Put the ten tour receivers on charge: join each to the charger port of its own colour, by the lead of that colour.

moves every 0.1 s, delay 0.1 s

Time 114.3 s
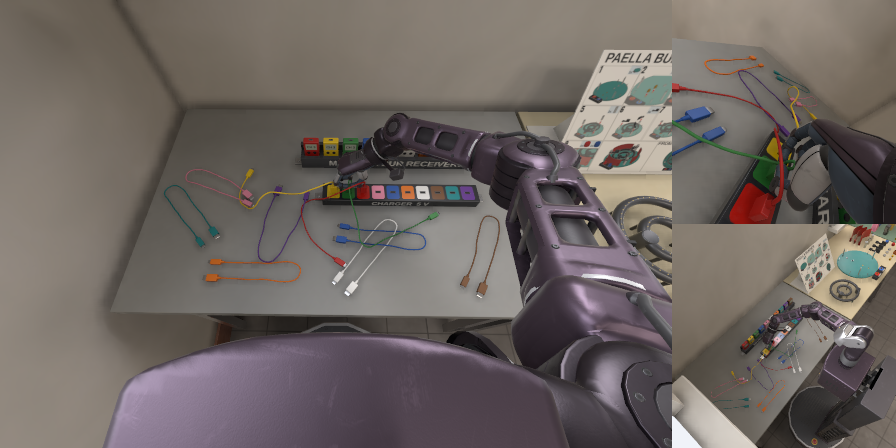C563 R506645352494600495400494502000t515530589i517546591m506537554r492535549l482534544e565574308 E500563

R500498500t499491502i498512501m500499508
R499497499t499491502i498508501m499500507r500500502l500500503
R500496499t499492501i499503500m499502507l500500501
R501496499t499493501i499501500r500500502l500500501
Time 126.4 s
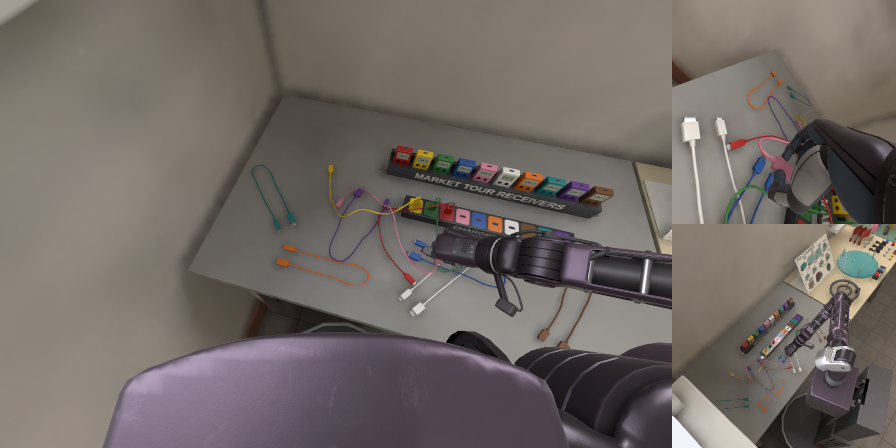C563 R555635299504597524407495536007t514525591i515550592m505538553r491536547l482535543e615552249 E500563

R521502491501493499500
R521502491501494499500e502501475
R523502492501494500500e501498479
R533505496500496500500e500497483
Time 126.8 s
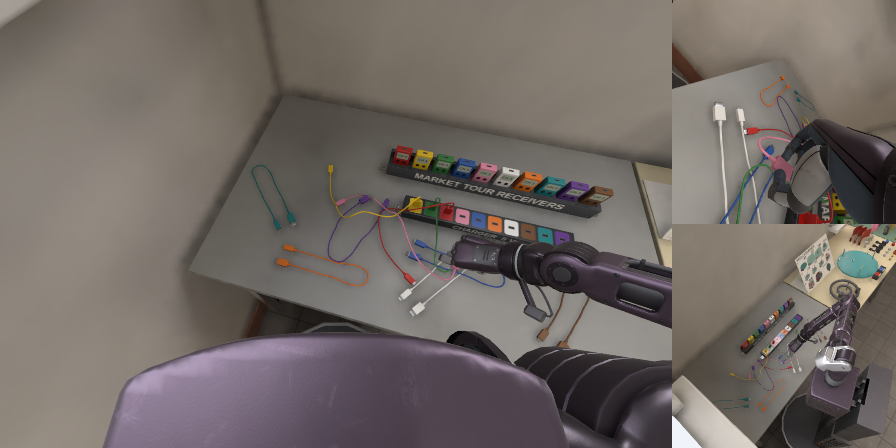C563 R562636297503597526404495529007t514525591i515550592m505538553r491536548l482535543e615554241 E500563

R542507503e500498490
R539508521e500498512
R530509537e500499535
R519509551e496502549
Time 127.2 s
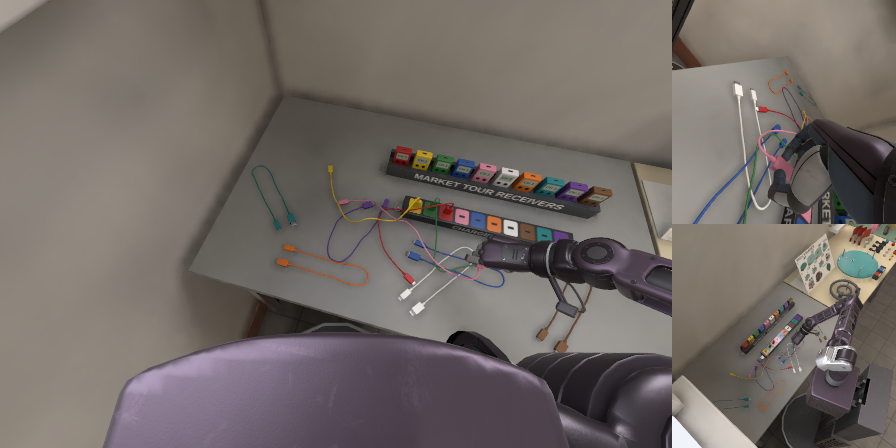C563 R579640303502597526404495526007t514525591i515550592m505538553r491536548l482535543e615553243 E500563

R511509555t499505498
R507507555t500506497i502493496e490513545
R507505555t500507497i502492496r500500499e488520540
R508504552t501508496i502491495e487523533
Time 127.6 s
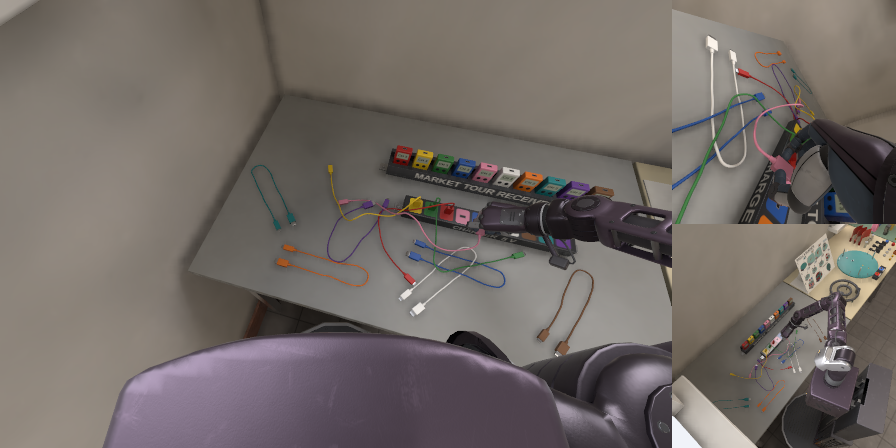C563 R583642322502597526404495526006t514525591i516550592m505538553r491536548l482535543e613554257 E500563

R508503549501500500500t501509495i501490494e485524532
R506506536t501510495i501489494e486521524
R503509522e489518516
R501507509
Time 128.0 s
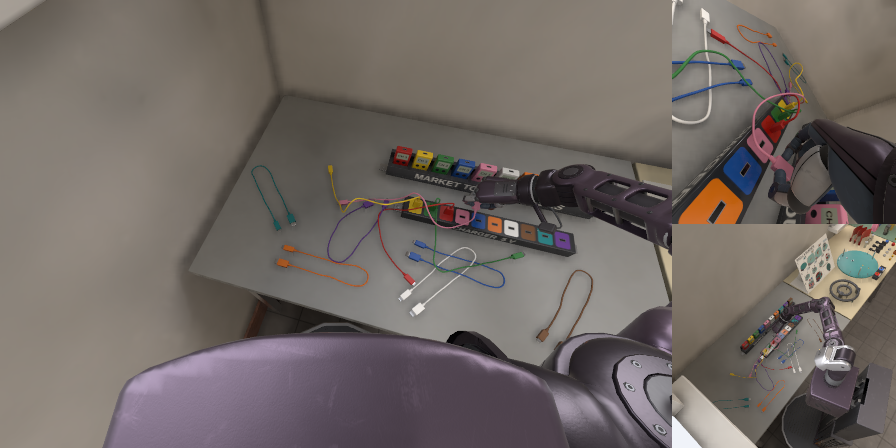C563 R586645339501597526404494526006t514525590i515550592m505538553r491536547l482535543e607564270 E500563

Rt501507497i502492496
Rt500504498i501494497
hold
hold
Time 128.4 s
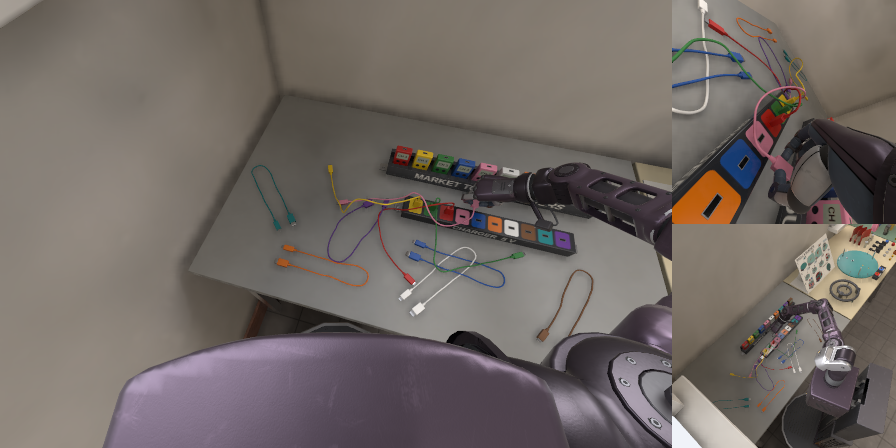C563 R586646340502596526404495526006t514525591i515550593m505538553r491536547l482535543e606566272 E500563

R498504500t500503498i501495497m500499501r500500501
R497508499i501496498m500499502l501500501
R497509499t500502498r500499502l501499502
R498506500t500502499m500500502r500499502e497509499
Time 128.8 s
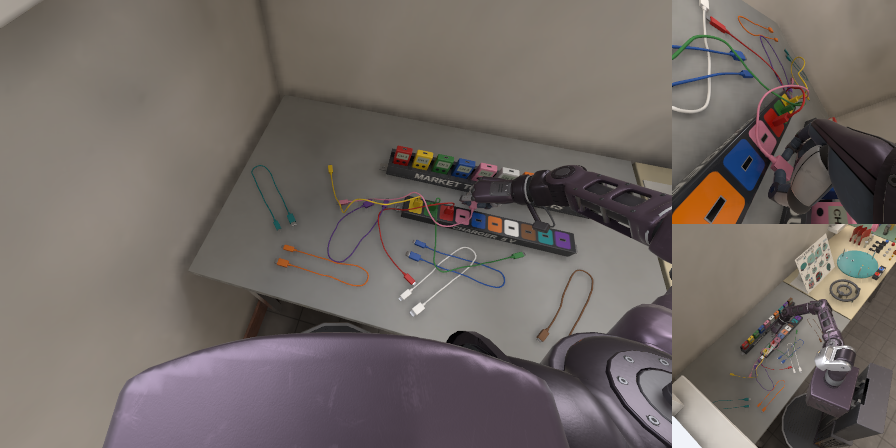C563 R586648340502596526404495526006t514525590i515550592m505537554r491536548l482535543e606567272 E500563

R499505501m500500502r500499502l500499502
R500506501
R500506501
R499506500
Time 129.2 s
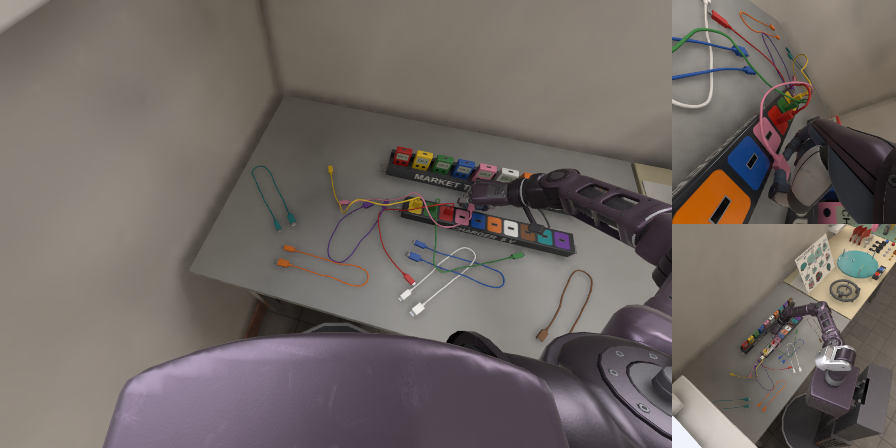C563 R586651341502596526404495526006t514525590i515551592m505537556r491535550l482534546e604570273 E500563

R499505499
R499505498
R499503498m500500501
R498502498
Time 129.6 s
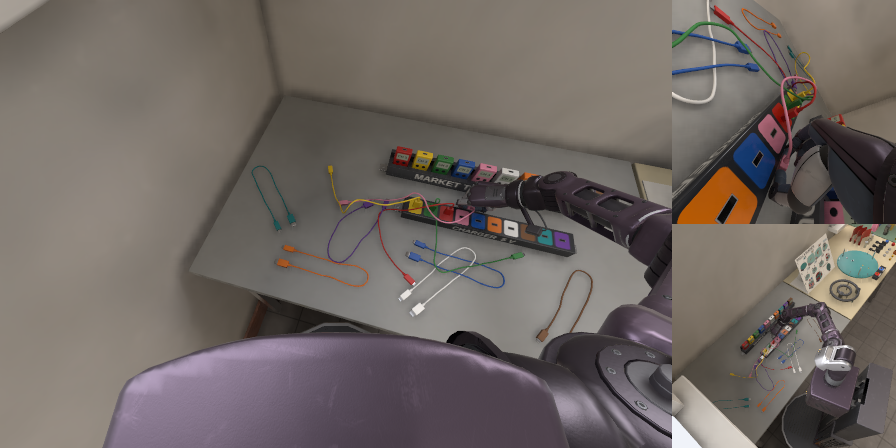C563 R586653341502596526404495526006t514525590i515550592m505537556r491535550l482533546e604572273 E500563

R498501498
hold
R498500497
hold
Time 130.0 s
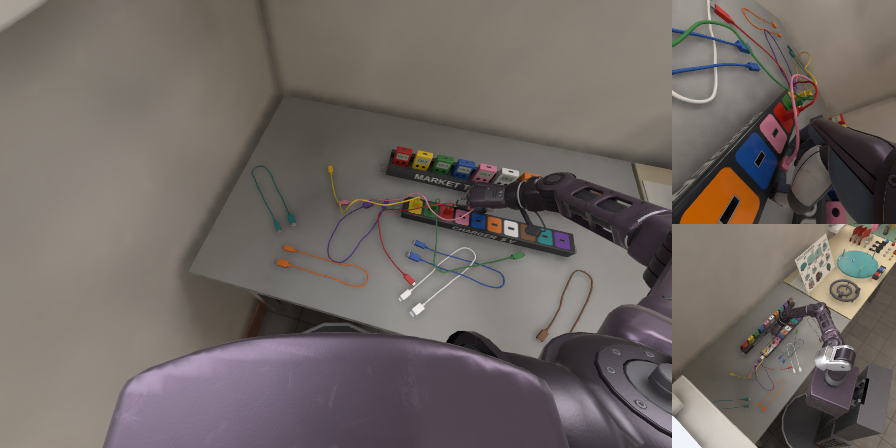C563 R586654341502596526404495526006t514525590i515550592m505537557r491535550l482533546e603572273 E500563

Rt501503498m500500499
hold
Rr500500499l500501499
R499494499t501505498i501493497
R499482500499499500500t502508496i502490495m500500498r500501498
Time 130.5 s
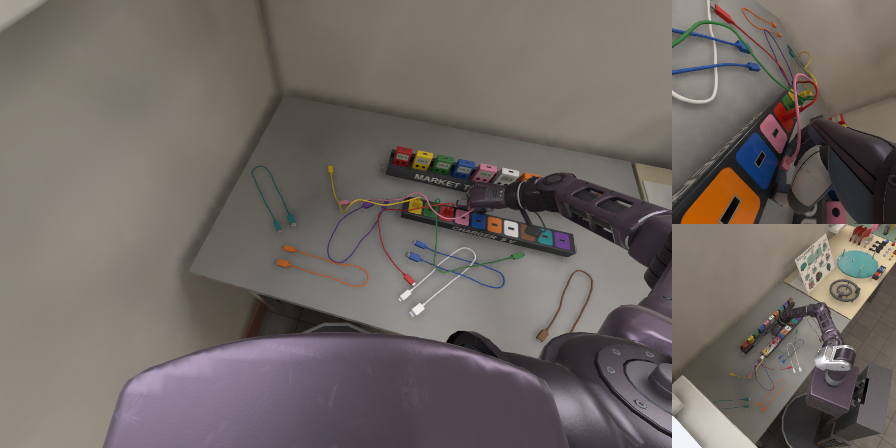C563 R586653340502596526404495526006t514525590i515551592m505537556r491535550l482534545e604572273 E500563

R498474496493499502500l501501499
R496474487485500504500t500506497i501493496m500500498r500501498l500501498
R493481477477500506500t500504498i500495498m500501499
R491490469472500508500
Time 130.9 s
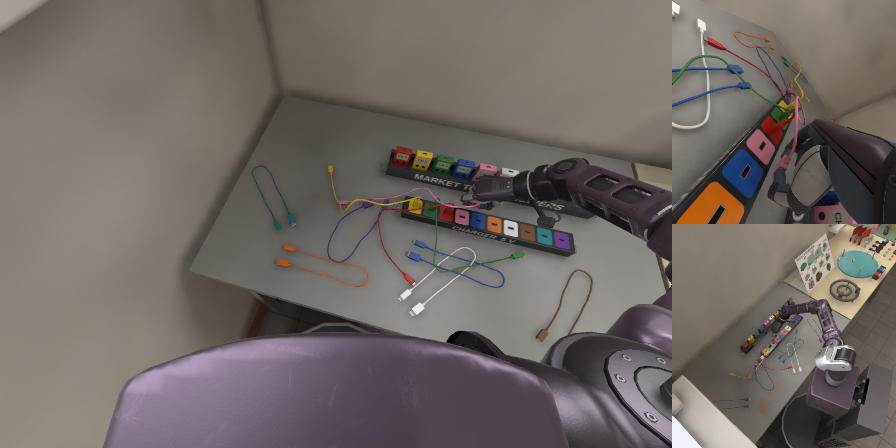C563 R585645337498599513404495526006t514525590i515550592m505537554r492536548l482535543e605568273 E500563

R489497465471500508500t500505498i501494497
R489502464473500507500t500506497i501493496
R491508470480500505500t501507497i502492496m500500499
R494515482t501506497i502493496
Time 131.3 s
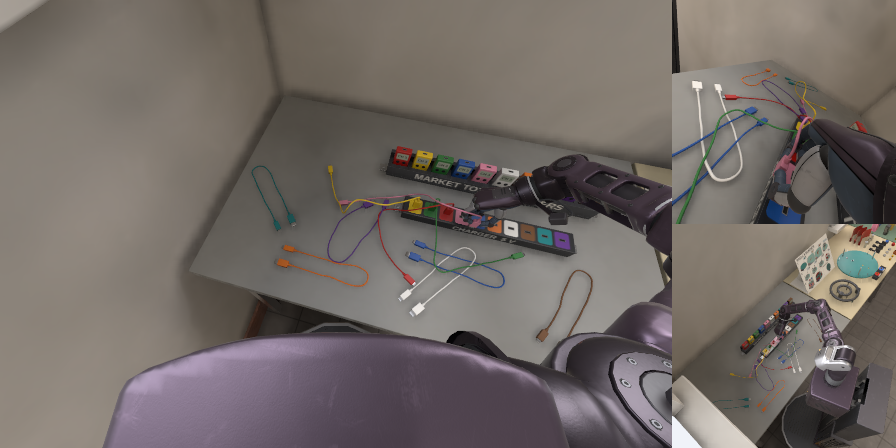C563 R581644323488597477404495528006t514525590i515550592m505538554r492536547l481535543e605567274 E500563

R497516494t501503498i501495497
R500510502501500500500t500504498i500494497m500500501l501499501
R501503506505500499500t500504499r500500501
R501497507511500497500
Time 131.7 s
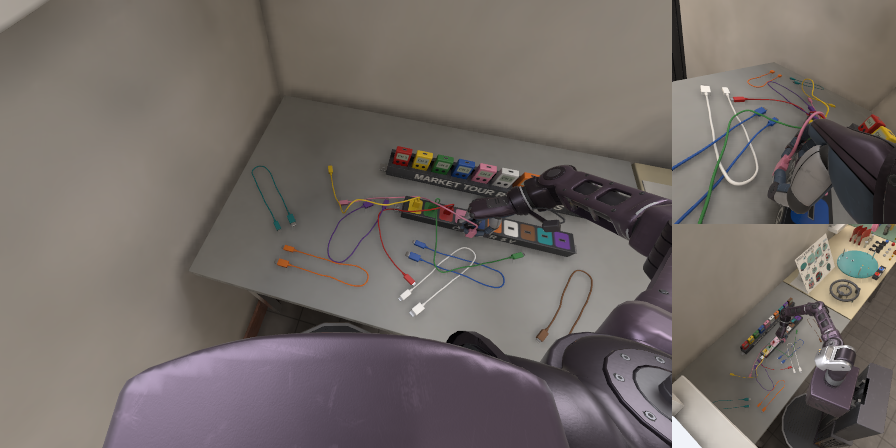C563 R580649320487595473404495529006t515525590i515550592m505538553r492536547l482535543e603570275 E500563

R502495508516500495500
R502496508519500494500
R501498507519500495500
R501498505517500495500
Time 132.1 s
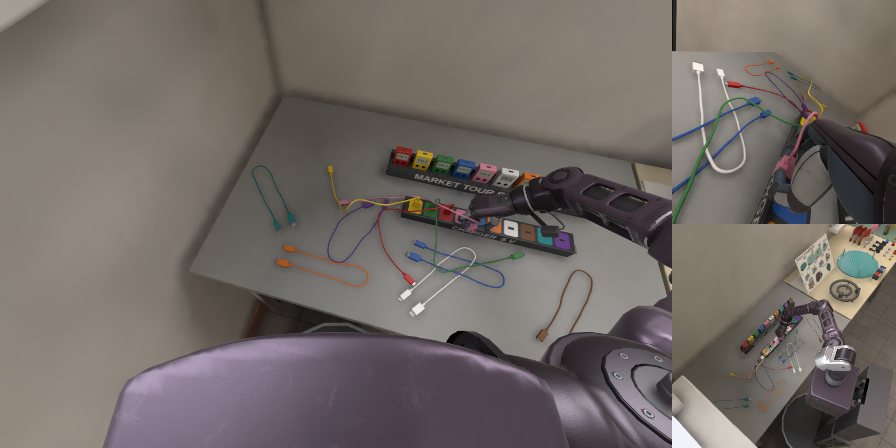C563 R581648324493600494404495527007t514525591i515550592m505538554r492536548l482534544e606568271 E500563

R500499504513500497500
R500499502
R499499500
R498498498
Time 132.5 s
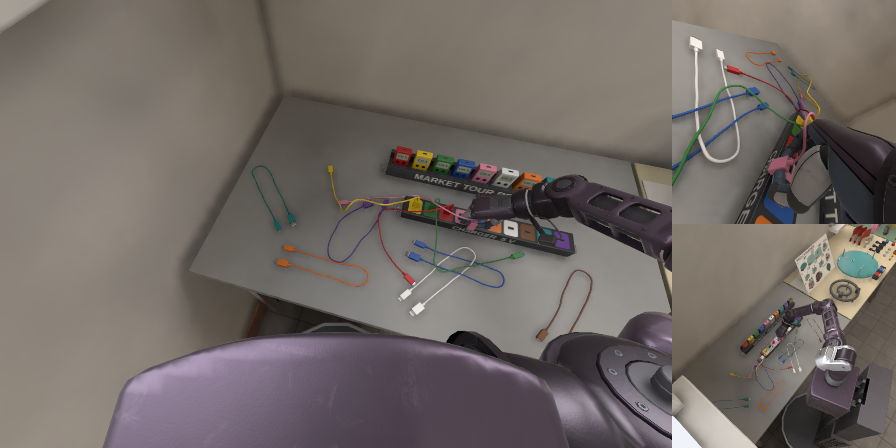C563 R582648326496600508404494526007t515525591i515550592m505538554r492536548l482534544e608567266 E500563

R498495497499500500500
R499491498497500500500
R499491499
R499495500498500500500
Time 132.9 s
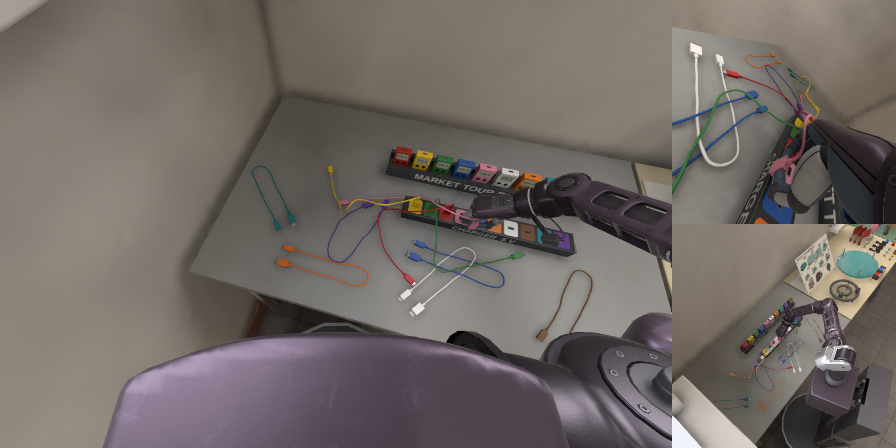C563 R582646325496600506404495527007t514525591i515550592m505538554r492536548l482534544e609565265 E500563

R499498499
hold
hold
R494494512498500501500
R490489523497500501500t501507497i502492496m500499501e492501520
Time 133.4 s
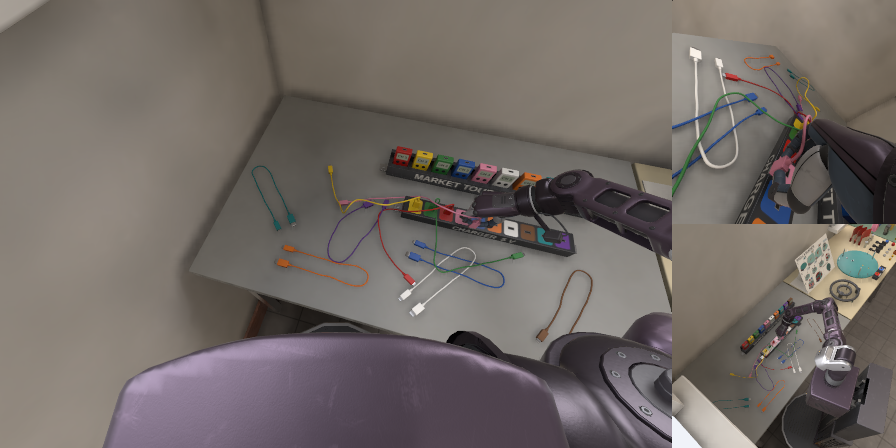C563 R582645325496600505404495527007t514525591i515550592m505538554r492536548l482534544e608565267 E500563

R490492524497500501500t501510496i502490495e490501523
R494498515t501510495i502489494m500500499r500500499e493503515
R497501506l500501499
R498501501
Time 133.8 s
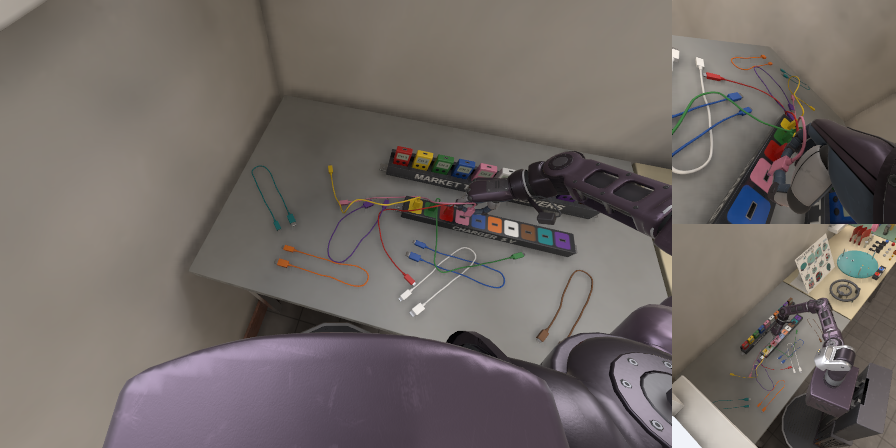C563 R579643333495600501404495527006t514525591i515550592m505537554r492536548l482534544e606565272 E500563

hold
hold
hold
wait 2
R500502501502501498500
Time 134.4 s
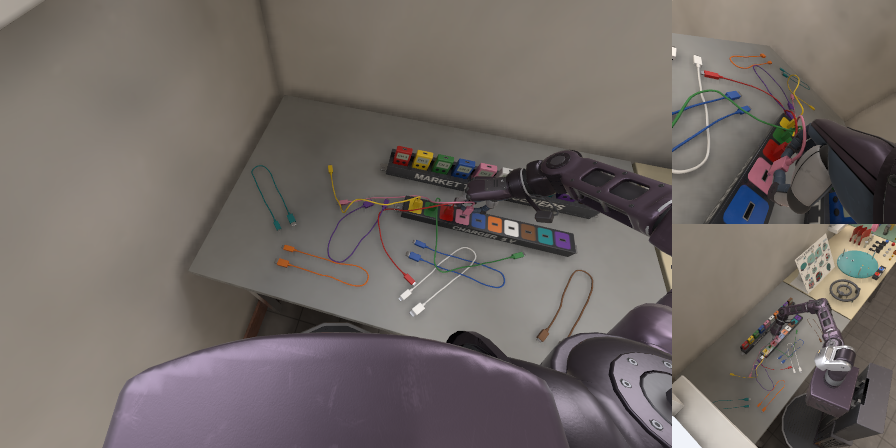C563 R579643333495600501404495527006t514525591i515550592m505538553r492536547l482535543e606566273 E500563

R500505502503502497500
R499506501503501498500
R499506500
R499505500
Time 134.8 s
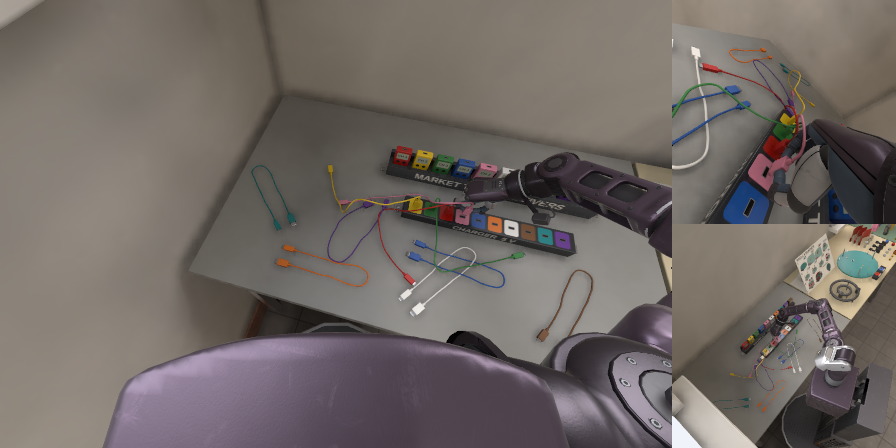C563 R579644334497600504404496528006t514525591i515550592m505538553r492536547l482535543e606566273 E500563

R499503500
R499502500
R499502499
R500502500500499499500
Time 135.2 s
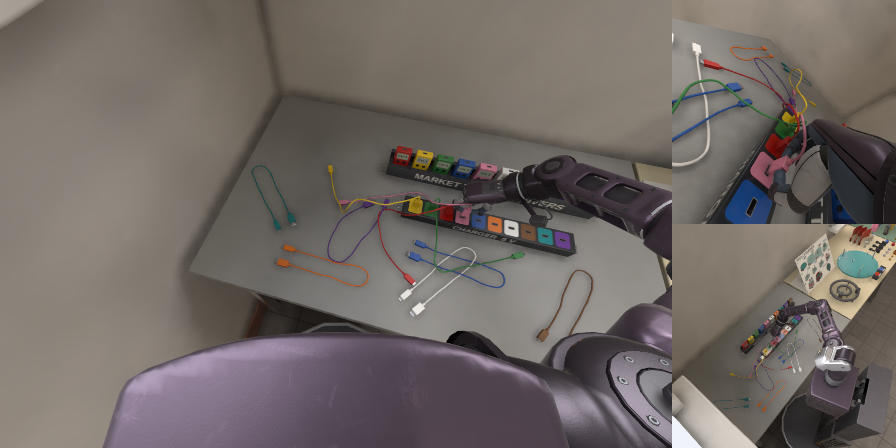C563 R579646334497600505404496528006t515525591i515550592m505538553r492536547l482535543e605567273 E500563

R501501500500497499500t501512494i502487493
R500501499500499499500t501514493i503486492
R499501497500502500500t502516492i502484490
R498501496500504500500t502518491i499483489
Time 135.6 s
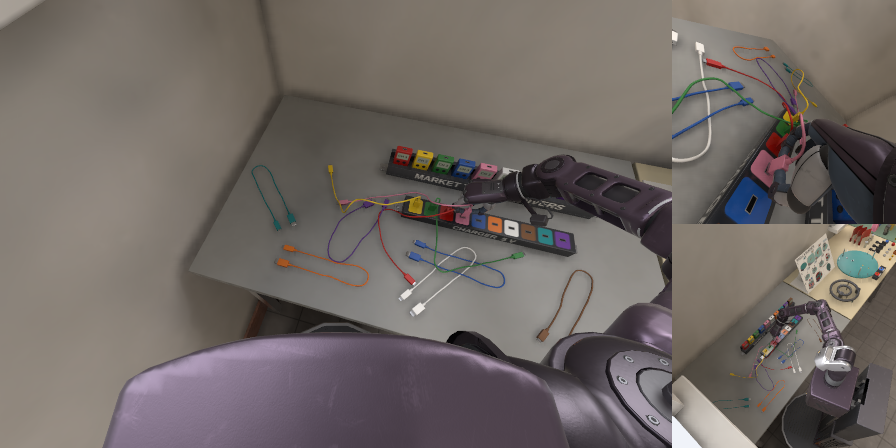C563 R579646334498600505404496527006t514525590i518550592m505538553r492536547l482535543e605567273 E500563

R497501499500504500500t503520489i503481486
R497501501500501500500t503521488i505480485
R498501502500498500500
R499502502
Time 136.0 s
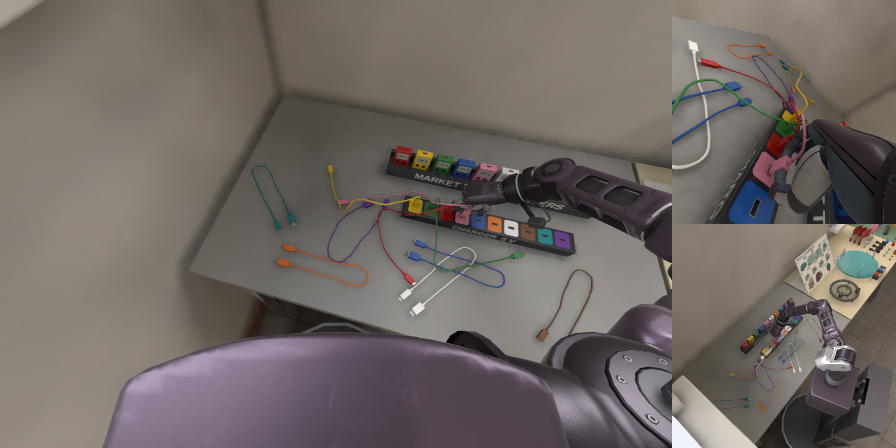C563 R579646334497600505405496531006t514525591i515550593m505538553r492536547l482535543e605567273 E500563

R500502501
hold
R499502499
R499503499
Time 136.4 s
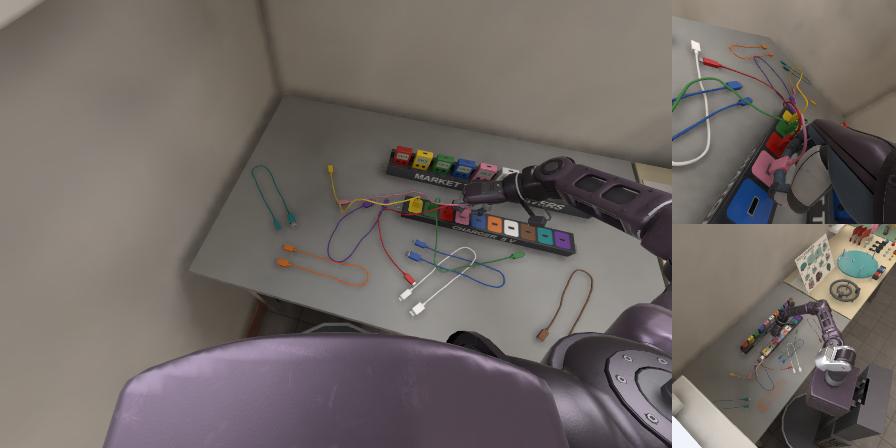C563 R579647334497600505404496529006t515525591i515550592m505538553r492536547l482535543e605568273 E500563

hold
hold
R498503499t503526482i506476480
R498502498t504527481i507475479
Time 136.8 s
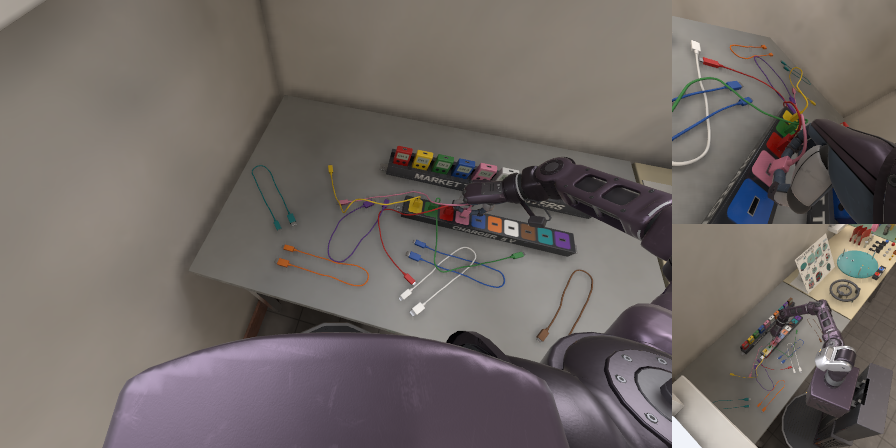C563 R579647334497600505404496529006t515525591i515550592m505538553r492536547l482535543e605568273 E500563

Rt504528481
R498502498
R497503498
Ri507474478
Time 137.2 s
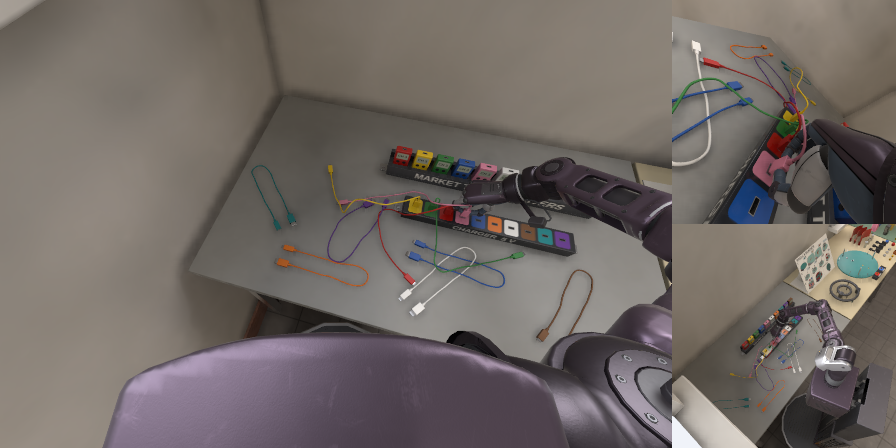C563 R579647334497600505404496529006t514525591i515550592m505538553r492536547l482535543e605567273 E500563

R497504499500501500500
R498505499500502500500
R498505499499501500500
R498506498499498499500
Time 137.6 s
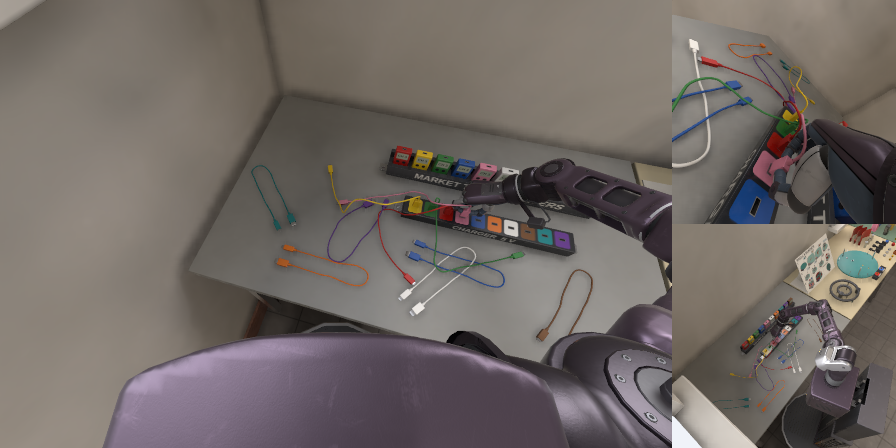C563 R579647334497600506405496531006t514525591i515550592m505538553r492536547l482535543e605568273 E500563

R498506499500496499500
R498506500500495500500
R497506499499498500500
R496507498499501499500
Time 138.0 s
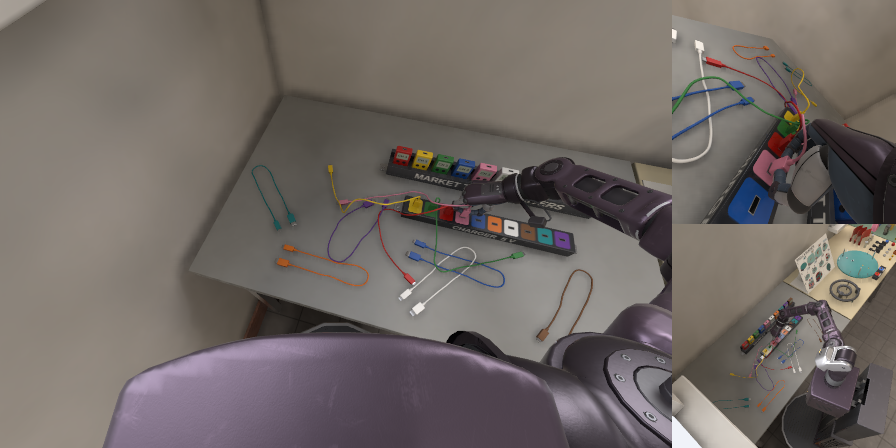C563 R579647334497600506404496527006t514525591i515550592m505538553r492536547l482535543e605568274 E500563

R497507498499504499500
R498507499
hold
R498507499500498499500
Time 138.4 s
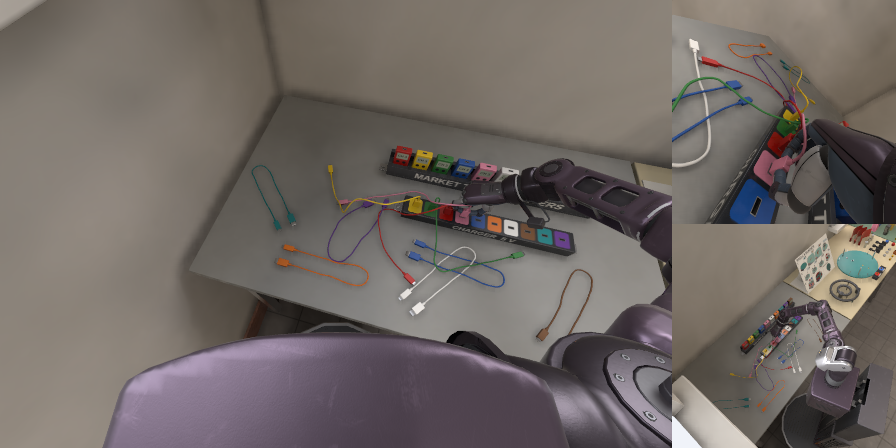C563 R579647335497600505405496530006t514525591i515550592m505538553r492536547l482535543e605568273 E500563

hold
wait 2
R498505499
R498503499
R498502499
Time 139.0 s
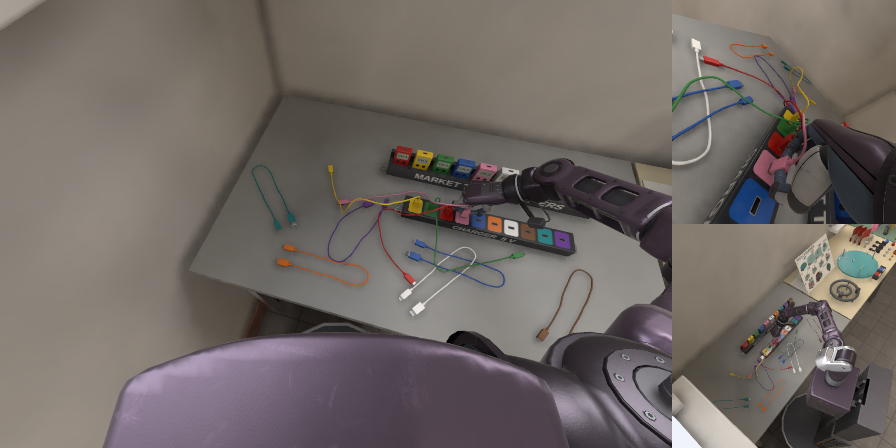C563 R579647334497600506404496529006t514525591i515550592m505538553r492536547l482535543e605568273 E500563

R498501499
hold
hold
Rt504526483i506476481
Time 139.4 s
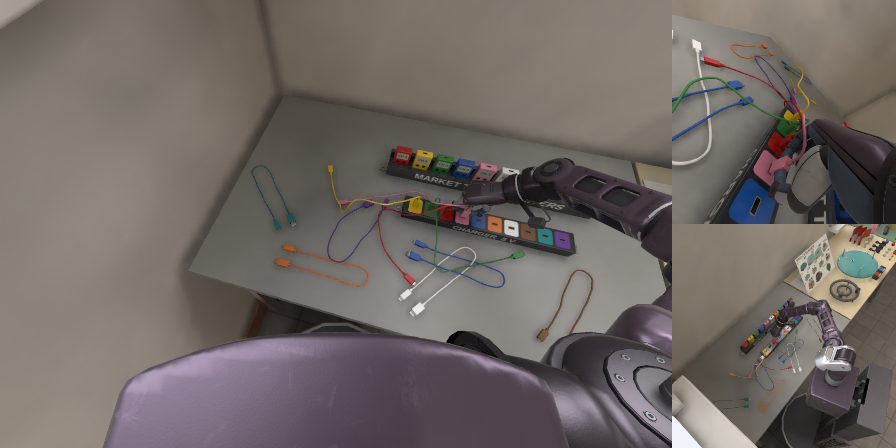C563 R579647334498600505404496529006t514525591i515550593m505538553r492536547l482535543e605568273 E500563

Rt502516491i503486490m500499504r500500502l500500502
Rt500502498i500501498m500500506r500497505l501497504
Rt500497499i499507499m500499508r500499504l501498506
Rt500496499i499508499m500500506r500499503
R498500500t500496500i499508500m500500502r500500502l500500503
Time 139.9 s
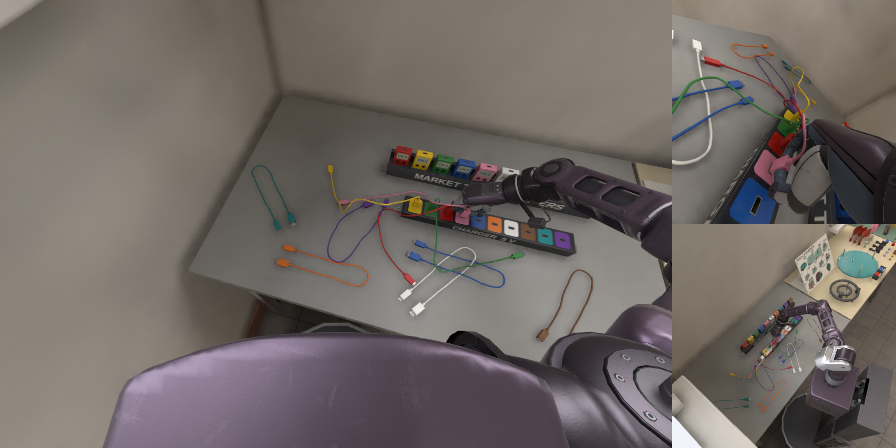C563 R579647334498600505404496529006t514525590i515552591m505537559r492534551l482533547e605568273 E500563

Rm500500501
Rt500500501i499506501r500500502
Rt500501500m500500501
Ri499505501r500500502
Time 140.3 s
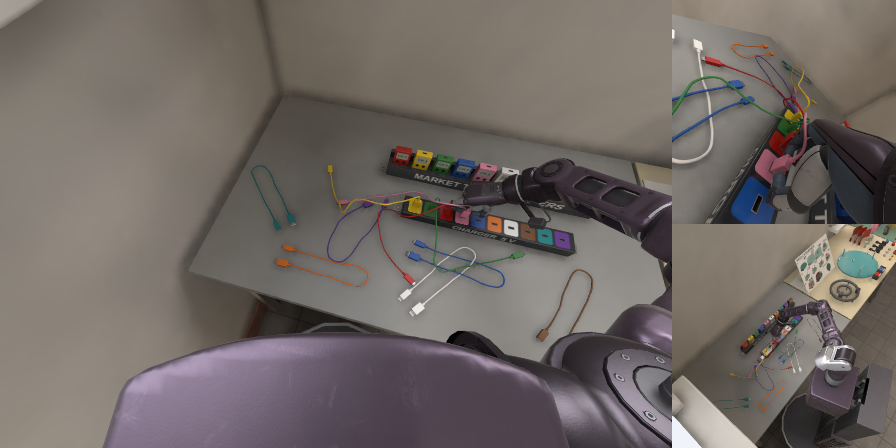C563 R579647334498600505404496529012t514521591i514556590m505536562r492534554l482533550e605568273 E500563

Ri499505502
R498499500
hold
hold
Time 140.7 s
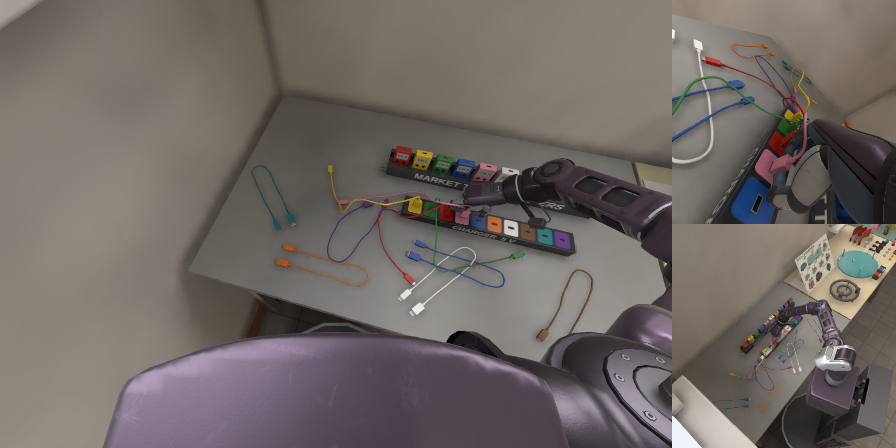C563 R579647334498600505404496529012t514522590i514558592m505537562r492534555l482533550e605568273 E500563

R498499500i499503501
hold
R498498500i500502500
R498496500
R498494500499499500500i500501500
R499494499496499502500
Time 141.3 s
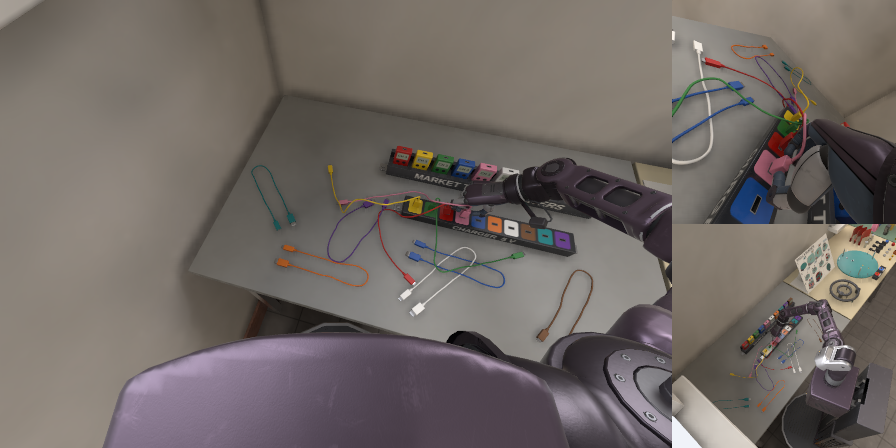C563 R579646334498600505404496529013t514522590i514559592m505537562r492534555l482533550e605568272 E500563

R500493499494499503500
R500491499494499503500i500498499
R499491499496499502500
R499494499
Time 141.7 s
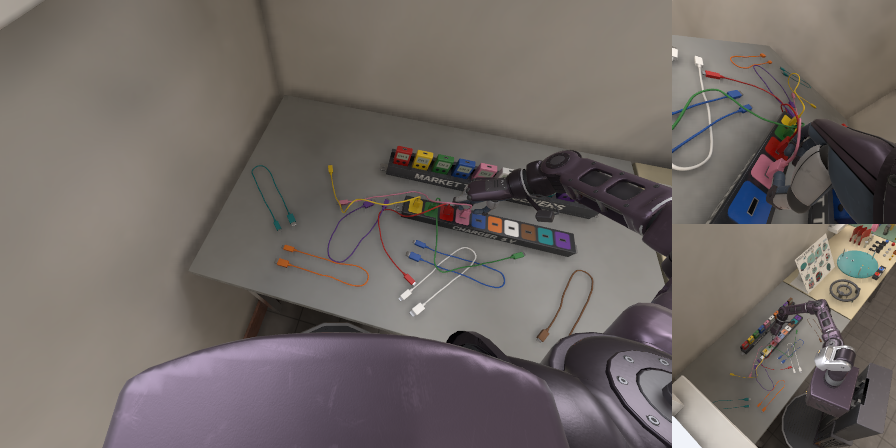C563 R579643333494600497404495527012t514522590i514558591m505537562r492534555l482533550e605567274 E500563

R499497499499500500500i500499500
hold
hold
R498501500t500504500i500495500
R498501501
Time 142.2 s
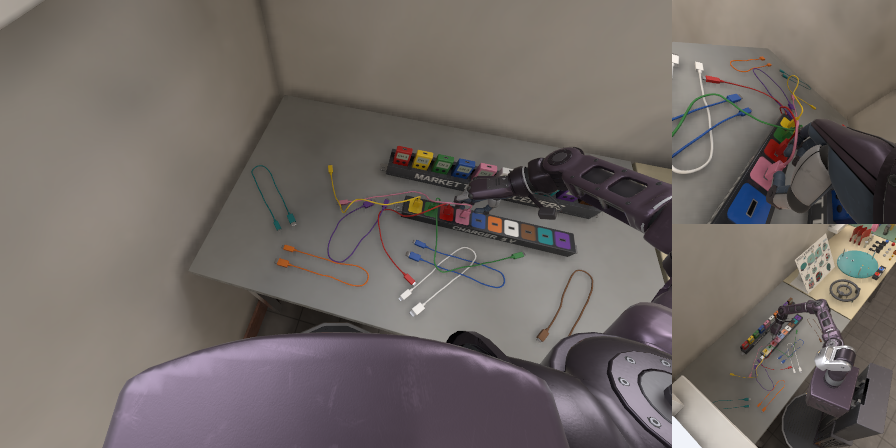C563 R579643333494600496404495527012t514522590i514557591m505537562r492534555l482533550e605567274 E500563

Ri500495500
R499500500t500502500i500495500
R499502499i500495500
R499504499t500502500
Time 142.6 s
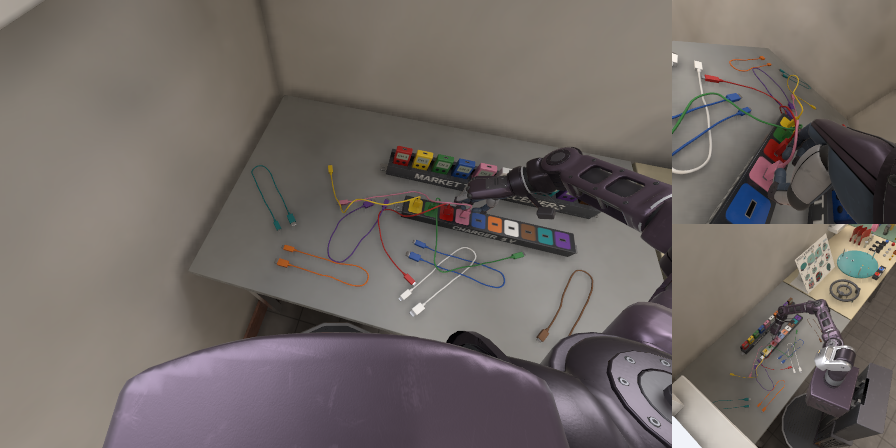C563 R579643333494600496404495527005t514526590i515552592m505537562r492534555l482533550e604567274 E500563

R499504500t500502500i500498500
R500504500t500502500
R500505499t500503501e499500502
R499507498t501502499i501496499e499500501
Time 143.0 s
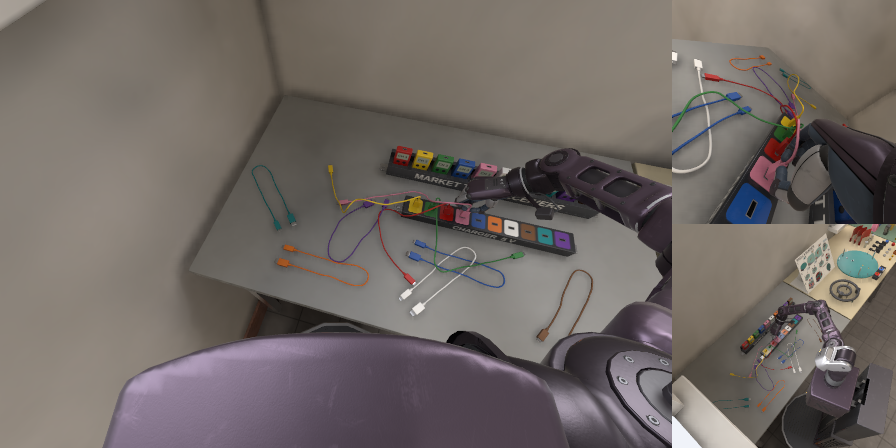C563 R579644334494600497404495527001t514529590i515548591m505537562r492534555l482533550e604568275 E500563

R499508498t502511495i503488494m500500498r500500498l500500499
R499509499t503517490i504482488m500500497l500500498
Rr500500497l501500498
R499506498t502516491i503484490m500500497l501500498
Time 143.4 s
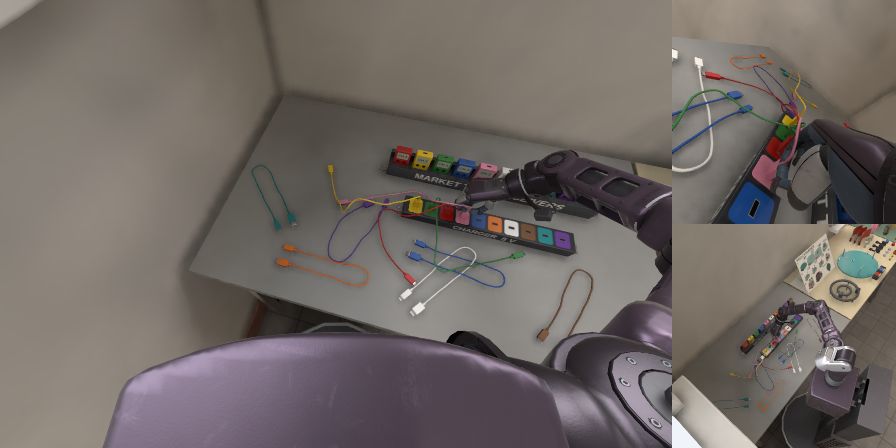C563 R579645334494600497404495528000t515531589i516546590m505537561r492534554l482533549e604568276 E500563

Rt502514492i503486491r500500498l501500498
Rt502512494i503487493m500500497r500500498l500500498
Rt501511495i502489494r500500498l500500498
R500505498t501509496i502491495l500500499
R500502498t500502499i500499498m500500502r500500501l500500501
R500500498t500494502i499508501m500501503r500499503l500500503
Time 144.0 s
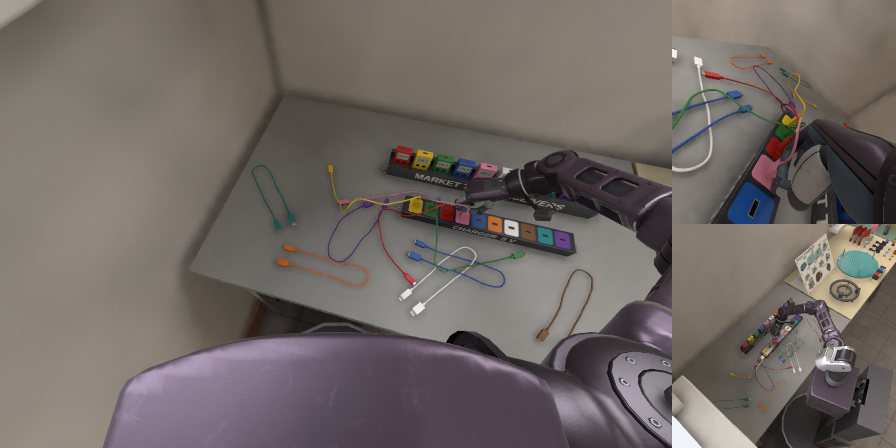C563 R579645334493600497404495528000t515531589i516546590m505537556r492534550l482533545e604568276 E500563

R499499499t500491503i499511501m500500504r500500505
R499497499t499489504i498511502m500501503r500501503
R499497499t500490502i499507501m500500502r500500502l500500501
R499496499t500494500i500502500m500500502r500500501l500500502
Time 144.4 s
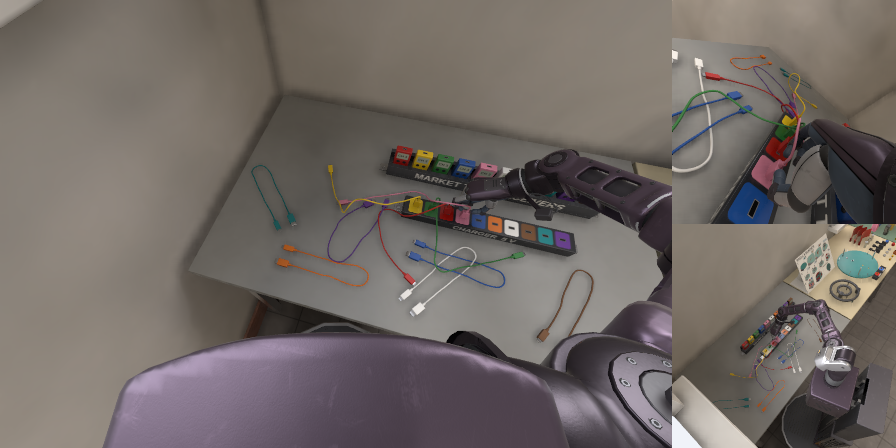C563 R579644333494600497404495527014t514521592i514558592m505537561r492534555l482533548e604567275 E500563

R499495499t500500499i500499500
R499490500t500502499
R500482501
R499474498501500500500
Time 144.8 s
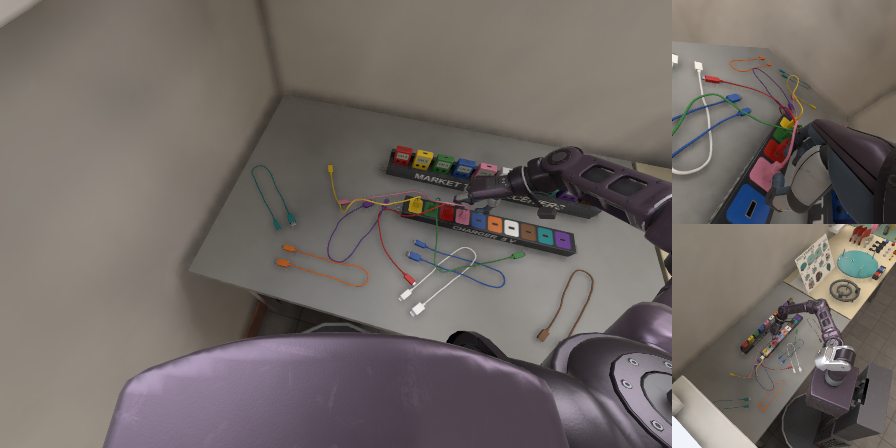C563 R579640333494600497404495527013t514521590i514557592m505537562r492534555l482533550e605565274 E500563

R497468492502500500500t500501500
R495468484503500499500
R493471475503500499500
R493480476503500499500
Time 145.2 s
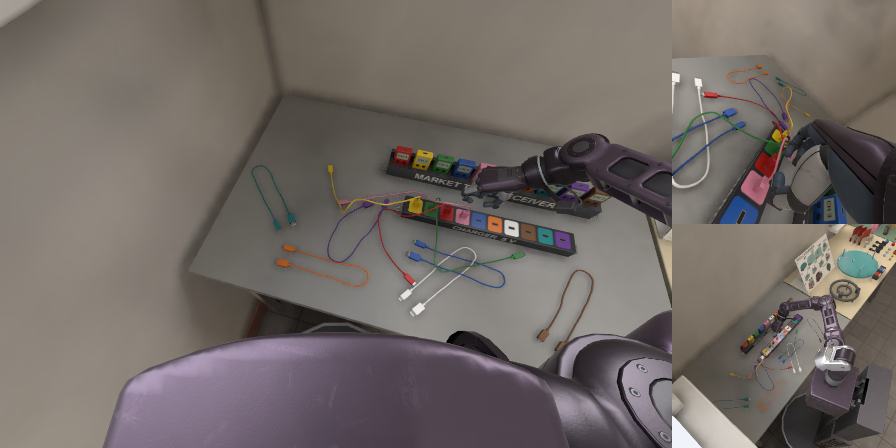C563 R578630329495600500404495527012t514522590i514557592m505537562r492534555l482533550e609560268 E500563

R495489486
hold
hold
hold
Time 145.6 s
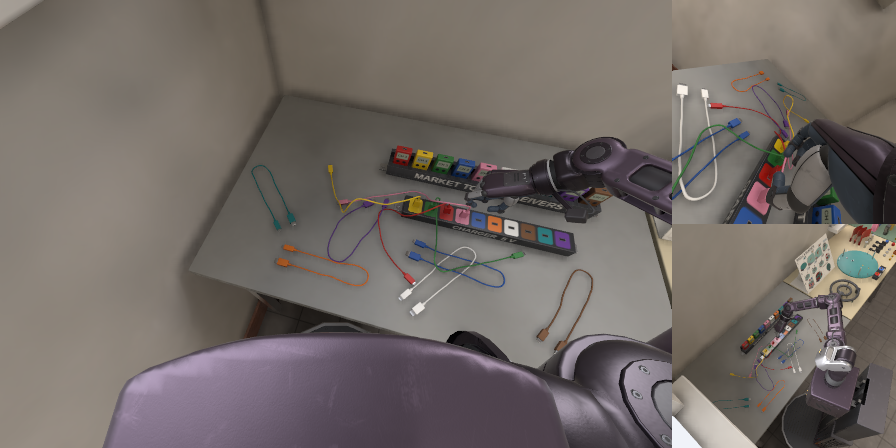C563 R577626325495600502404495527012t514522590i514557592m505537562r492534555l482533550e612556261 E500563

hold
hold
R491507513499500501500t500501499i500498499
R483515528497500501500t500504499i501496498m500500499r500500499l500500499e486511535
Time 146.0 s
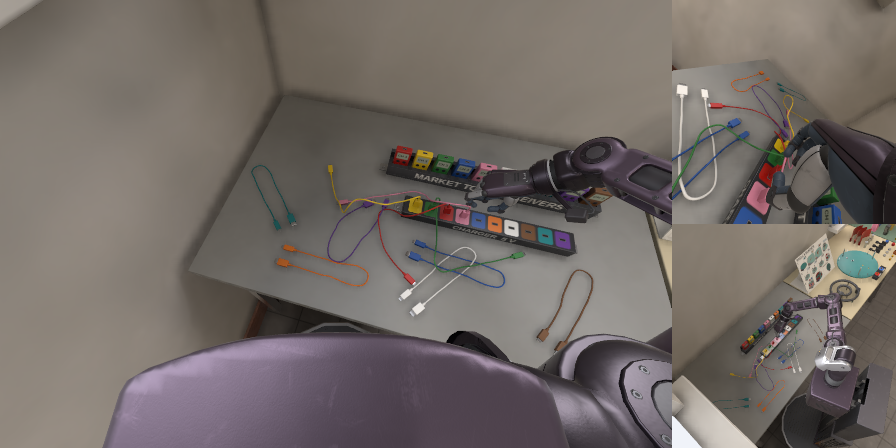C563 R577626325495600502404495527012t514522590i514557592m505537562r492534555l482533550e612556261 E500563

R478523537496500501500t500501500i500499500m500499500r499500500l500499500
R480527535497500500500t500503499i500497499m500500499r500500499l500500499
R486526519498500500500t500499500i500500501m500500501r500500501l500500501
R493521503t500502499i500497499m500500499r500500499l500500499
